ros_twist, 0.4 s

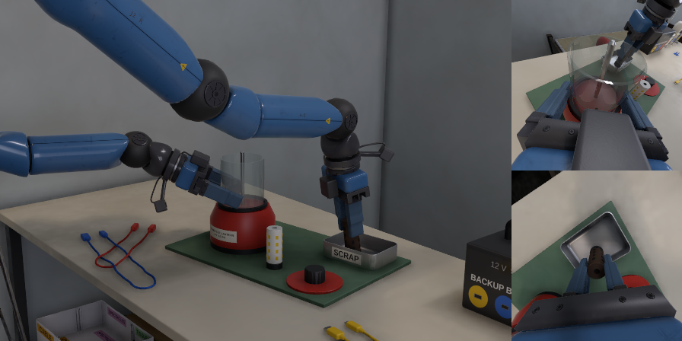R 706 -202 81, 20 0 -98, -24 -97 -5, 29. L 590 16 118, 71 -57 -41, -63 -78 0, 94. Base. Camera -302 -1194 570, 59 76 -26, 79 -61 0

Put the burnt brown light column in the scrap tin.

right_twist: {linear: {x: 0.001, y: -0.001, z: -0.007}, angular: {x: 0.00, y: 0.00, z: 0.00}}
right_gripper: {position: 0.060}
left_twist: {linear: {x: 0.000, y: 0.000, z: 0.000}, angular: {x: 0.00, y: 0.00, z: 0.00}}
left_gripper: {position: 0.094}
cmd_vel: {linear: {x: 0.000, y: 0.000}, angular: {z: 0.000}}
